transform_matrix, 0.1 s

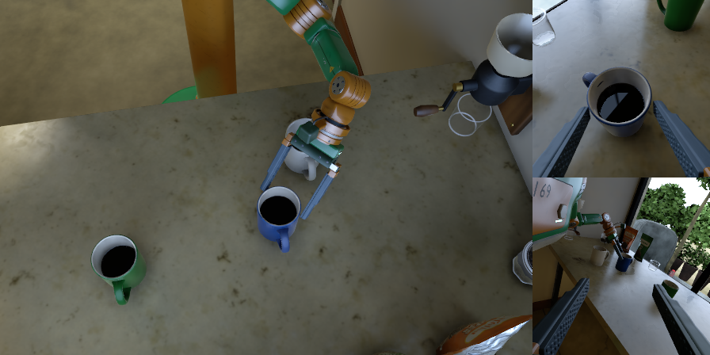R 282 -109 248, -1 99 -13, 97 5 25, 80. L 306 498 86, 71 -4 -70, -5 -100 0, 80. Camera 636 649 942, -36 -22 -91, -56 83 3
right matrix: -0.258 0.966 -0.013 0.282 0.127 0.048 0.991 -0.109 0.958 0.254 -0.135 0.248; gripper: 0.080
left matrix: 0.704 -0.047 0.709 0.306 -0.031 -0.999 -0.035 0.498 0.709 0.003 -0.705 0.086; gripper: 0.080

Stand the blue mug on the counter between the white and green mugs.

right matrix: -0.259 0.966 -0.014 0.282 0.125 0.048 0.991 -0.109 0.958 0.255 -0.133 0.248
left matrix: 0.704 -0.044 0.709 0.323 -0.029 -0.999 -0.033 0.497 0.710 0.002 -0.705 0.072
